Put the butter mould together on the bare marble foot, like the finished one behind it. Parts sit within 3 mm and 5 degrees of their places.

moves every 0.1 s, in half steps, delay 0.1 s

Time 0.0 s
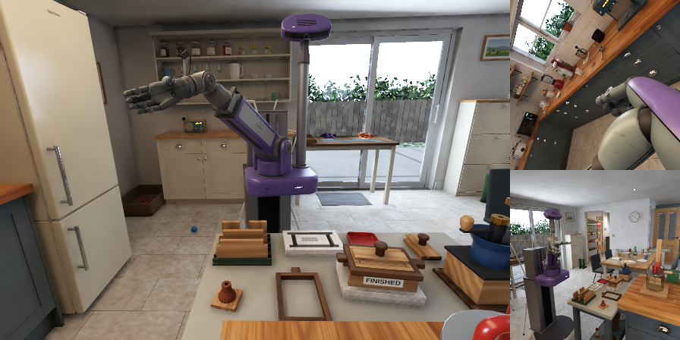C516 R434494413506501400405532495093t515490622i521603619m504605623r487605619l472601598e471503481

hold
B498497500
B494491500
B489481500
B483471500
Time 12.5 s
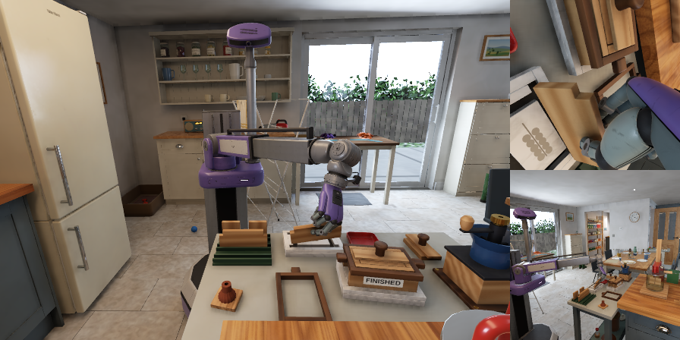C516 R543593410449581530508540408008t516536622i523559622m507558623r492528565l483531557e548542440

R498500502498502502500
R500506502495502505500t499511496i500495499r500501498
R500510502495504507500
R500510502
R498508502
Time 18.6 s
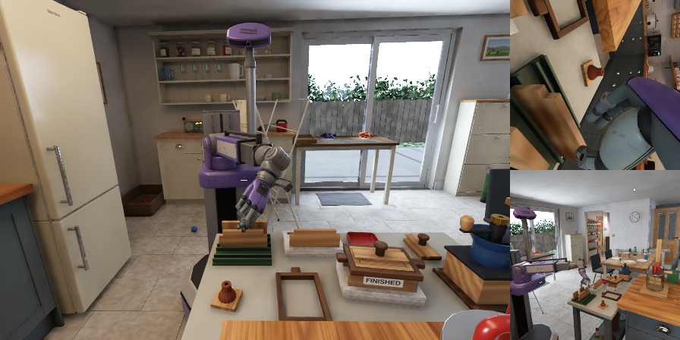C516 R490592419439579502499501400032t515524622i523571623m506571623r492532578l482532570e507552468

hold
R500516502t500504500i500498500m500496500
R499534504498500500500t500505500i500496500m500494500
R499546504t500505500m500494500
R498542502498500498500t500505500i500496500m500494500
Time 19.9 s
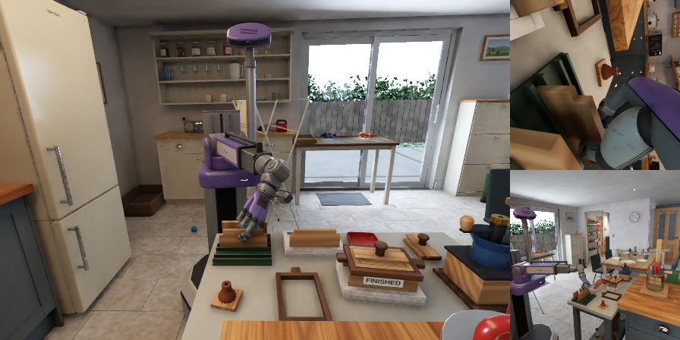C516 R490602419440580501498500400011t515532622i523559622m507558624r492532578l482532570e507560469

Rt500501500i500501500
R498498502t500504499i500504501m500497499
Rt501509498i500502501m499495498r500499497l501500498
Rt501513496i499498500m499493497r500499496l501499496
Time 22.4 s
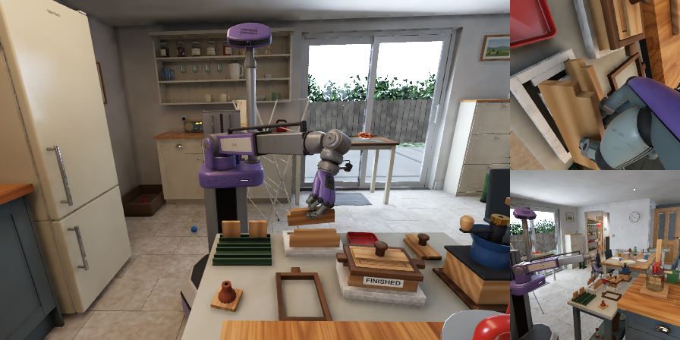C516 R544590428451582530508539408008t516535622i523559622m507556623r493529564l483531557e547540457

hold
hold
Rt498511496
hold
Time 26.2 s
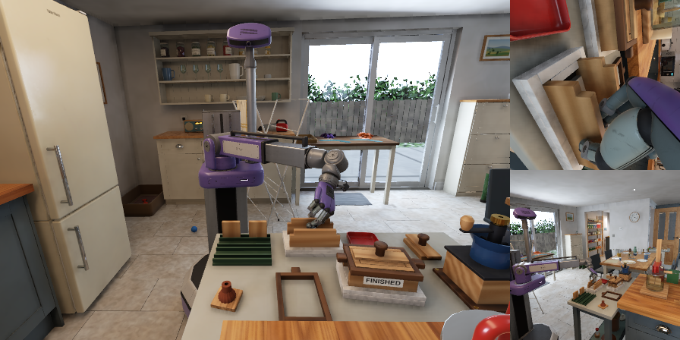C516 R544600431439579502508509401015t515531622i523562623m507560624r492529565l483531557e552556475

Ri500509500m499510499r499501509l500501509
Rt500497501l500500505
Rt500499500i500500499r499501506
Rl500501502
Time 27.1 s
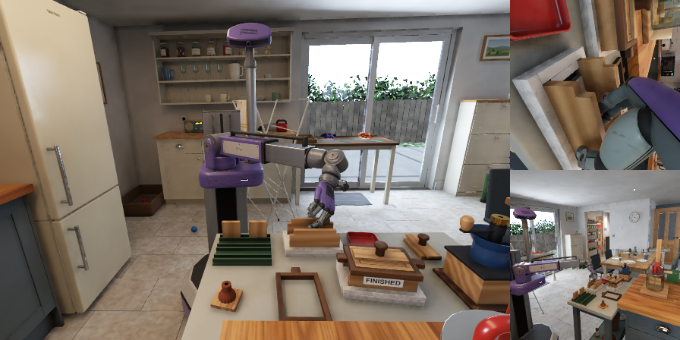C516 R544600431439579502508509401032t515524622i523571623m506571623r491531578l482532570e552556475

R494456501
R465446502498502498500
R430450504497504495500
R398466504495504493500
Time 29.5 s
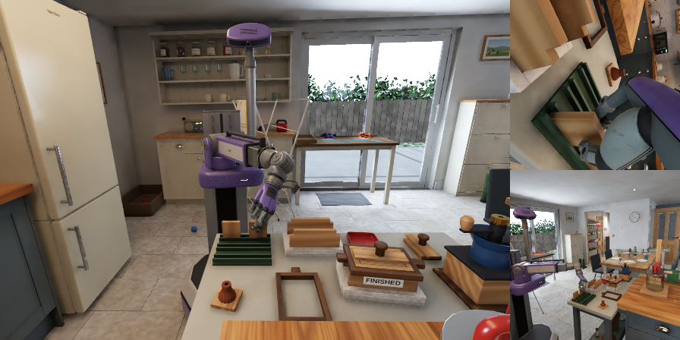C516 R500602433448586501498500400015t515533622i523563623m506562623r491531579l482532570e510557481

Rt500504500i500496499m500495500
Rt500504500m500495500
Rt500499500i500499500m500499500
Rt500501500i500503501m500499500
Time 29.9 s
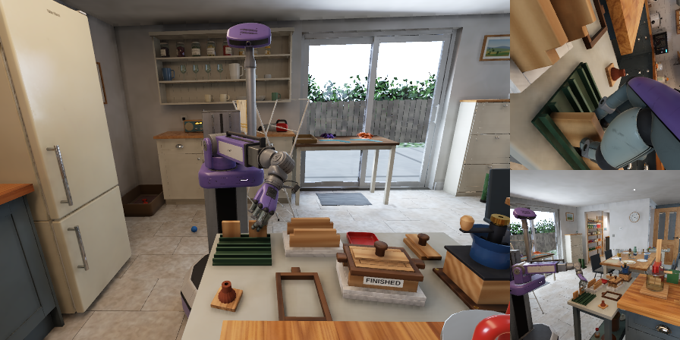C516 R500602433448586501498500400010t515534622i524560622m506559623r491531579l482532570e511557481

Rt501506498i500502501m500497499r500500498l501500500
Rt501511497i500499500m500495498r500499496l501499497
Rt501513495i499496499m500493497l501499496
Rt501511496m499492496r500499496l502499496
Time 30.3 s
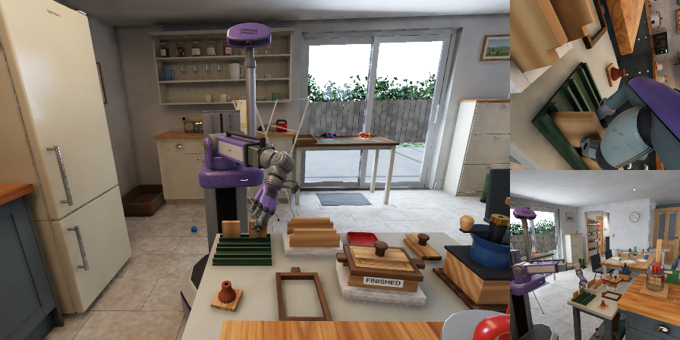C516 R500602433448586501498500400009t515536622i524561623m507559624r491531577l482532568e510557481

Rt501512496i499496499m499490496r500499496l502499496
Rr500499496l501500496
R498486502r500499496l501499496
R498466502r500499496l501499496
R502436500500496500500r500499496l500500496
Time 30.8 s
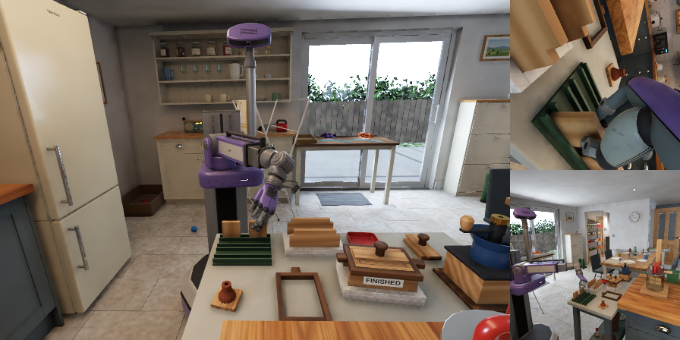C516 R500600433448586501498500400008t515536622i523560622m506559623r492529572l484530562e510555481

R508408499500490502500
R523406498500482502500r500499496
R537428497500470502500t500512495r500500496l500501498
R548458494497462504500
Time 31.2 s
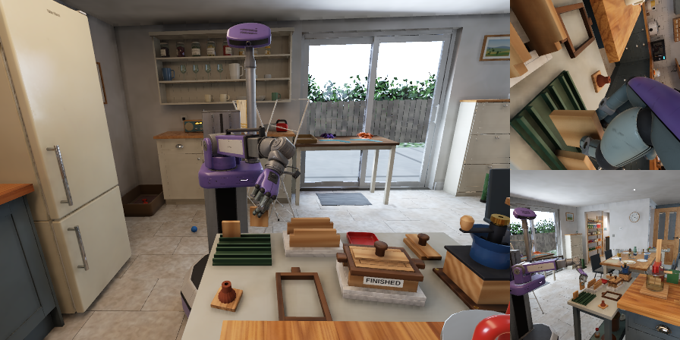C516 R502587432448585498504500400008t516536622i523560622m506558623r492528568l483531558e511545482

R552478495497458504500
R552486495497458504500r500500497
R550488495497458504500
R550486495498456502500
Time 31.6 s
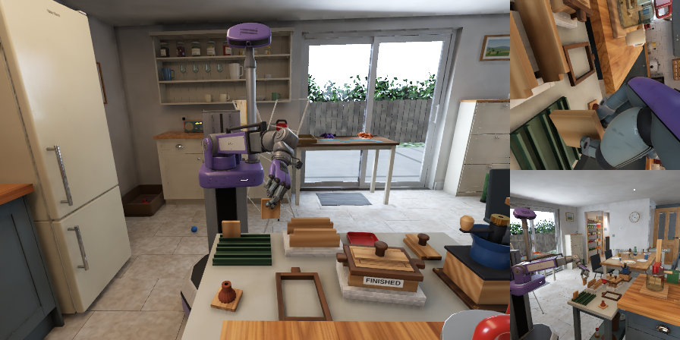C516 R512581431448584484529500404008t516537622i523560622m506558623r492529565l483531556e513541485

R552488495498458502500
R552488495498458502500
R552488495498458502500t499512496
R549486497498458502500
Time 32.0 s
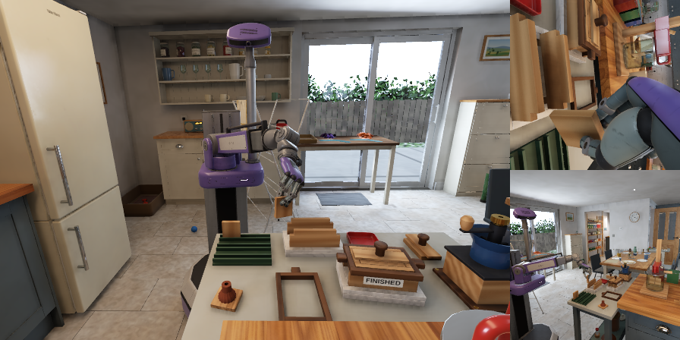C516 R523579429452582469554499416008t516537622i523560622m506558623r492528564l483531556e514540487

R550486495498458502500
R548488494497458504500
R548488492497456504500
R548488494498456502500
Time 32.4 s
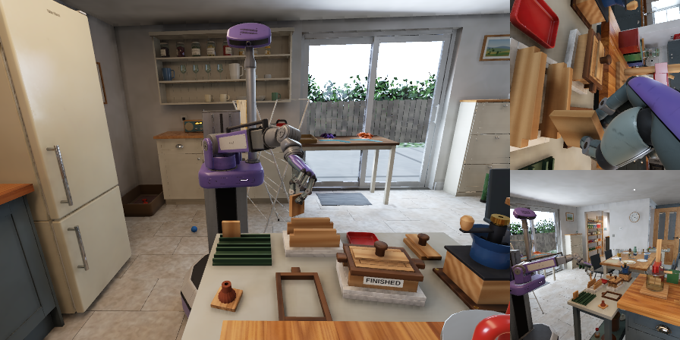C516 R533577427461581456575500434008t516537622i523560622m506558623r492528564l483531556e515538486

R550486495500456502500
R550486495500458502500
R548486492498458502500
R548488492498458502500
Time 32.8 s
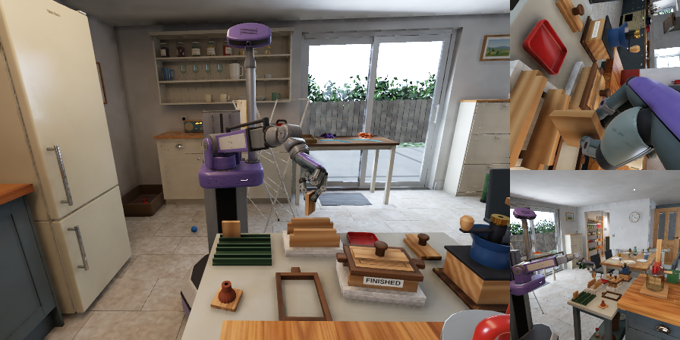C516 R544574425475579444592502460008t516537622i523560622m506558623r492528564l483531556e516536481

R548488492498458502500t498512495i500497499
R546496492499458504500
R544510492500460502500
R534528494500468502500
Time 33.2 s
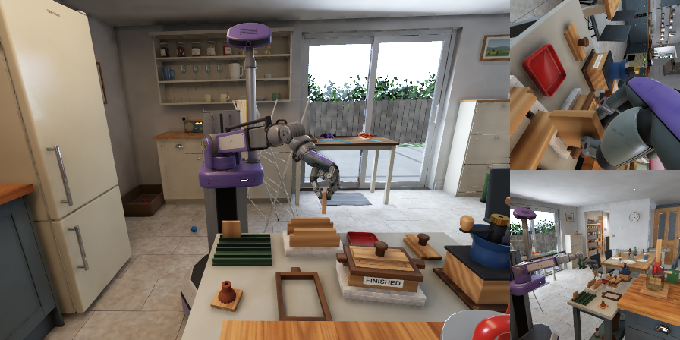C516 R554573424489578438599504486008t515537622i523560622m506558623r492528564l483531556e518536475

R519540497
R504536501
R498520502500498500500
hold
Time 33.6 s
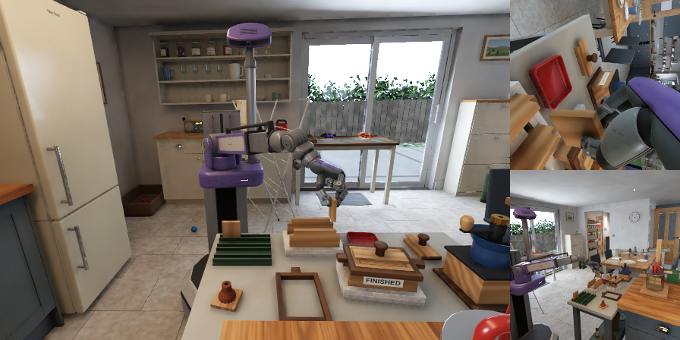C516 R558579423495578437600504497008t515537622i523560622m506558623r492528564l483531556e519540473

hold
hold
R497498504498494500500
R495504505498484500500
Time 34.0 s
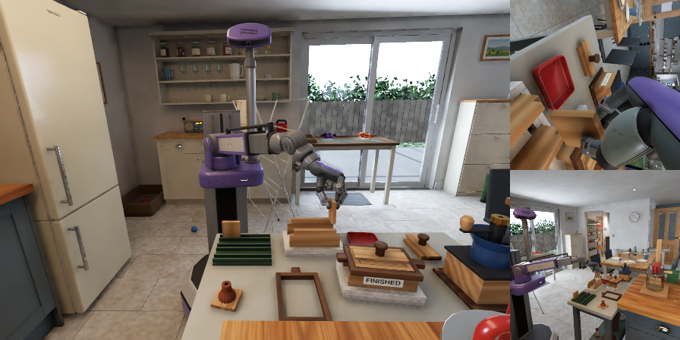C516 R558580423496578437600504499008t515537622i523560622m506558623r492528564l483531556e519541473

R493508505496482499500
R495508503498488500500
R497506504
R498506502
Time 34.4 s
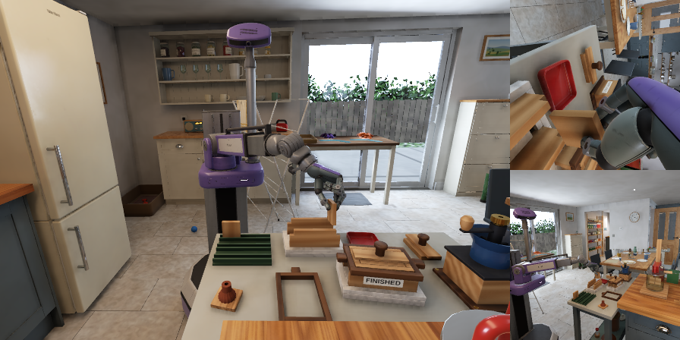C516 R558582423501577436600504507008t515537622i523560622m506558623r492528564l483531556e516543472

R497504504
R497502504504500501500
R497502504506500499500
R498502500512500500500
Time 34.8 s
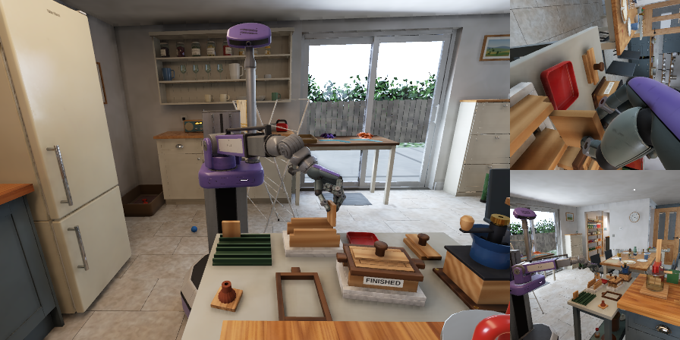C516 R558583424501578437600504507008t515537622i523560622m506558623r492528564l483531556e516543472

R499504496514500501500t498511496m499490495
R501504492515500505500
R503506492513500508500
R503508494510502512500
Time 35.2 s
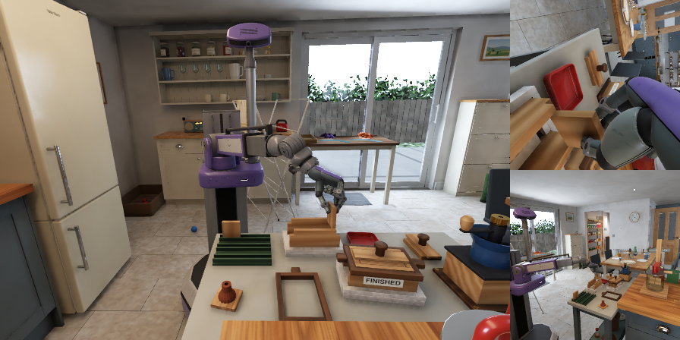C516 R558584423499583445600506508008t515536622i523560622m505558623r492528564l483531556e518542467

R503508496506502511500
R502510498504500511500
R504510501502500513500
R504510501500500512500
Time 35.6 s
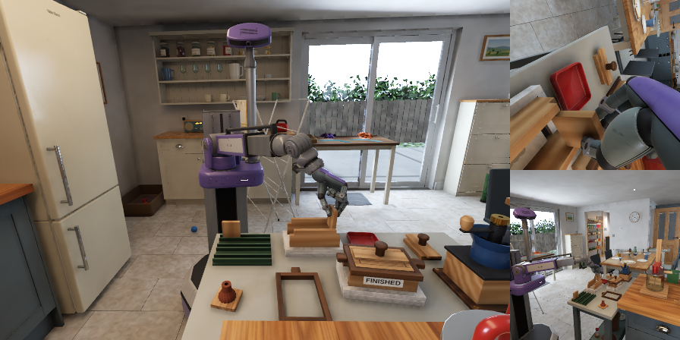C516 R559587422492585447599514508008t515536622i523560622m505558623r492528564l483531556e522542464

R504510501500500512500
R504510501500500512500
R504510501500500512500
R504510501500500512500
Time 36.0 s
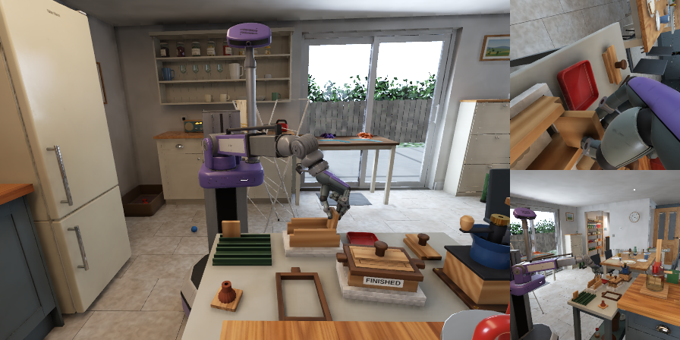C516 R560589422486584447598521507008t515536622i523560622m505558623r492528564l483531556e525542464

R504510503500500512500
R504510503500500512500
R504510501500500512500
R504510501500500510500
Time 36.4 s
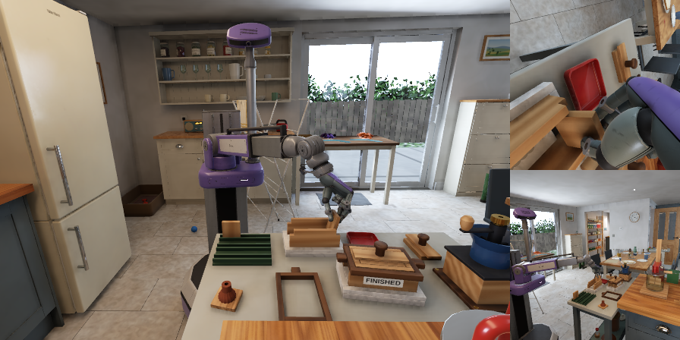C516 R560592422479582447595529507008t515536622i523560622m505558623r492528564l483531556e531543464

R504510501500500512500
R504510503500500512500
R504510501501500508500
R502510502501500504500
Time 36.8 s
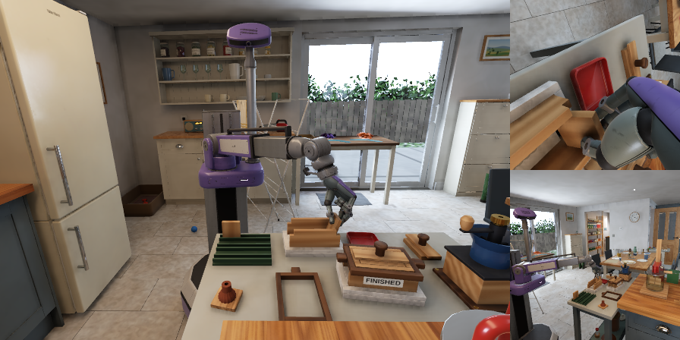C516 R561594422473581447593536507008t515536622i523560622m505558623r492528564l483531556e535544463

R500510502
R498510502
R498510502
R498508502
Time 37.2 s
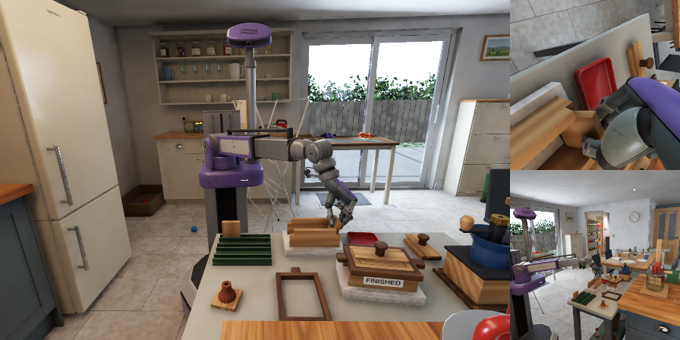C516 R561596422472581448593537508008t515536622i523560622m505558623r492528564l483531556e535546463

R498506502
R500502500
R500500500498500498500
R500498500499500492500
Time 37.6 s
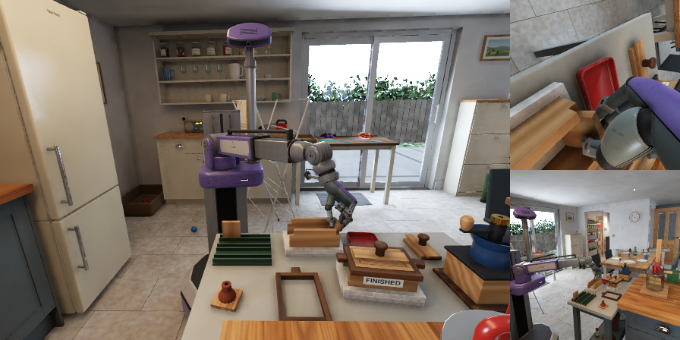C516 R562597422472581448593537508008t515536622i523560622m505558623r492528564l483531556e536547463

R496498501499500484500
R489498502500500478500
R486500501499500473500
R484502501499500471500
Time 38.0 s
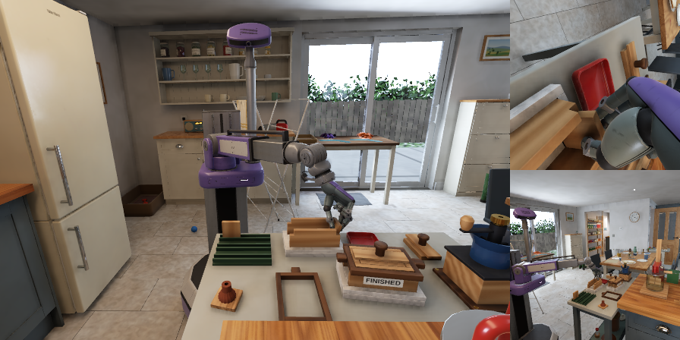C516 R561598422483583447597525507008t514536622i523560622m505558623r492528564l483531556e529549464

R484502501499500471500
R482502501501500474500
R484504501500500478500
R486506501499500484500
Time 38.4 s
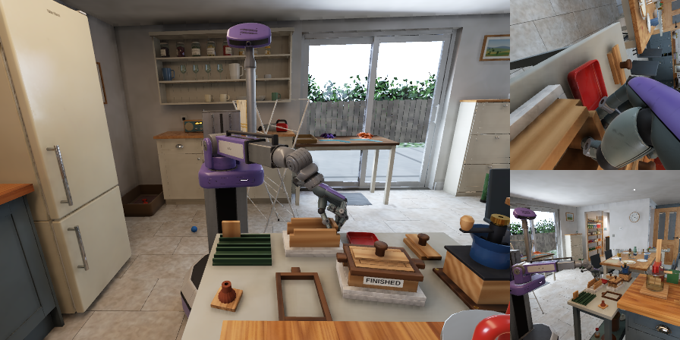C516 R559598422495585447599510507008t514536622i523560622m505558623r492528564l483531556e522552465

R489504502498500487500
R494502501
hold
hold
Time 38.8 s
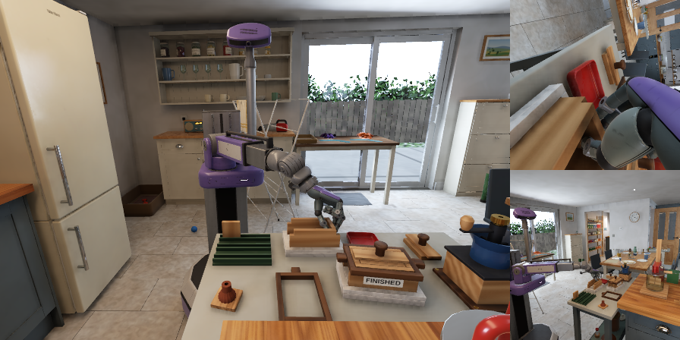C516 R558600422502585447600503507008t514536622i523560622m505558623r492528564l483531556e517555465

hold
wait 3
R500500502
hold
hold
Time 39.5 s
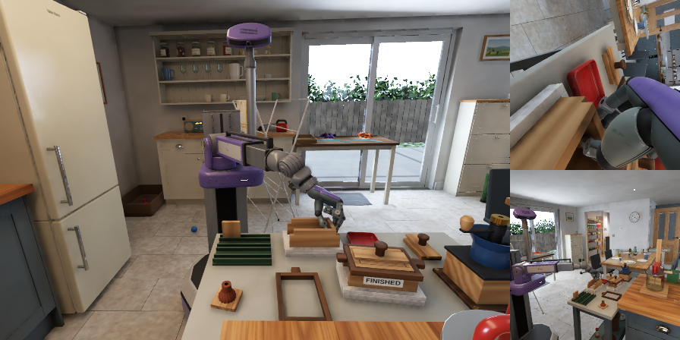C516 R558600422501585447600503507008t514536622i523560622m505558623r492528564l483531556e517555465

hold
Rt500507498i500499500m500494497
Rt500501500i500499500m500499500r500500499
R498498502t500499500i500501500m500501500r500500499
Rr499500500
Rt500500499i500501500m500501500r499500500
Rt500499500i500502500m500501500r500500499
Rt500496500i500505500m500505500r501500500l500500501
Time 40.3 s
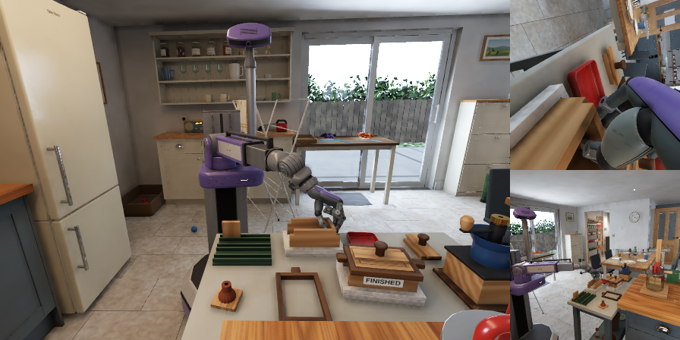C516 R558600422501585447600503507012t513534622i523562622m505560624r491528565l483531556e517555465

Rt501491500i500510501m500509500r500501506l499501504
Rt501490500i500511501m500510500l500500505
Rt501493500m501507499r499502509l500500508
Ri500503500r500502507l500500510
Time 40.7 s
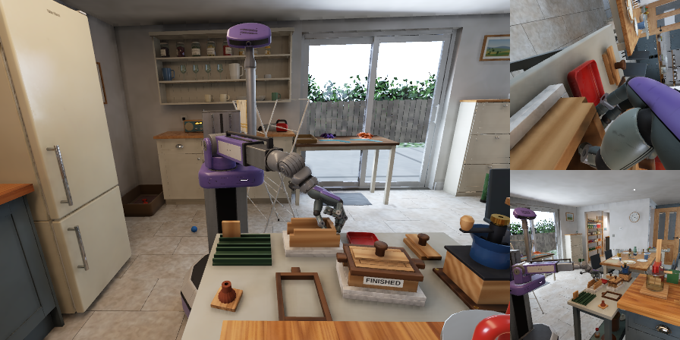C516 R558600422501585447600503507030t514526622i523572623m505569624r492529570l483532560e517555465

Ri501500500r500502506l500501509
Ri500498500l500500505
Ri500498500l500501502
R498490502i500498500l500501502
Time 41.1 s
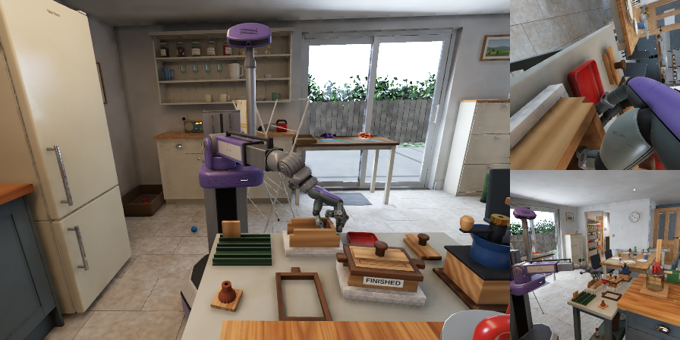C516 R558600422501585447600503507033t514524622i524572623m506571623r491532578l482532569e517555465

R498470502
R494448501500502500500
R483426503500508500500l500500501
R469428505500518500500
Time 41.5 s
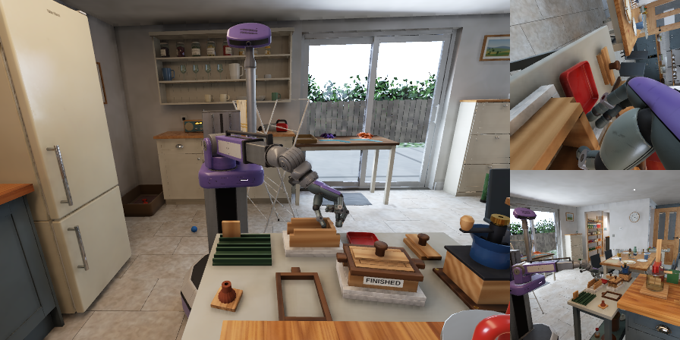C516 R557592422500585447600503506033t515524622i524571623m506571623r491532578l482532570e516548466

R452450508500530500500
R439480509500536498500
R433498510500540498500
R433502510500540500500
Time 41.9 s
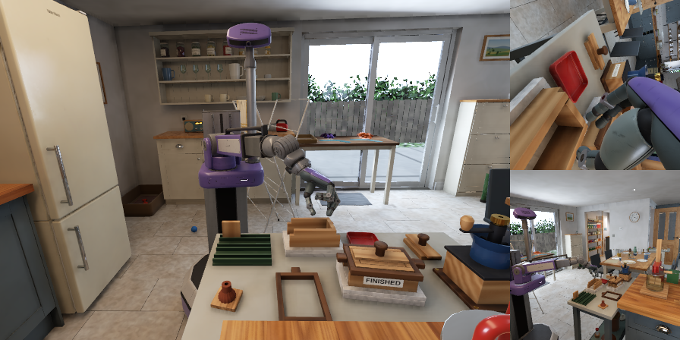C516 R547586424490585448599502485033t515524622i524571623m506571623r491532578l482532570e511544472

R433502510500542500500
R435500509498540500500
R433500508498540500500
R433500508500540500500
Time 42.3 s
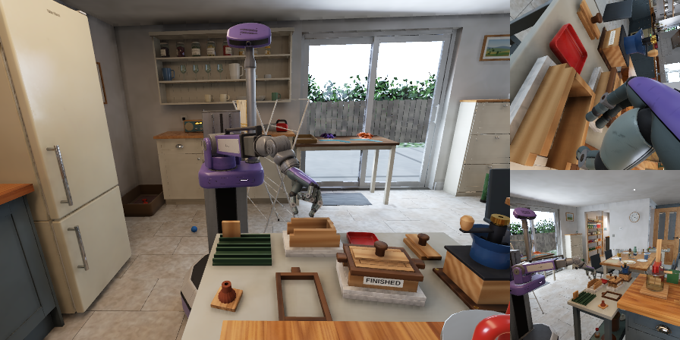C516 R534587425477585452591501459033t515524622i524571623m506571623r491532578l482532570e506545479

R433500508500542500500
R433500508500542500500
R433500508500540500500
R433502508500540500500
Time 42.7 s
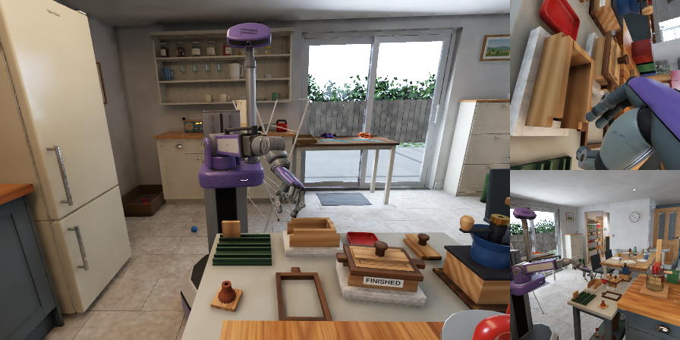C516 R521587427466585460577501437033t514524622i524571623m506571623r491532578l482532570e502545484

R432502508500540500500
R432502508500540500500
R432500508500540500500
R432500508500542502500
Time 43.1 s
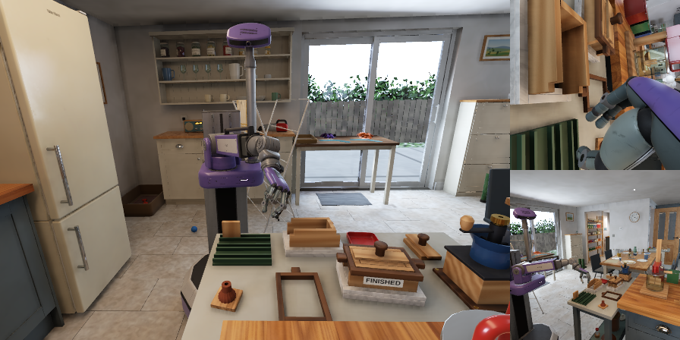C516 R510588428459586469561501421033t515524622i524571623m506571623r491532578l482532570e500546486

R432500508500542502500
R434502506500540500500
R432502506500540500500
R432502506500540500500
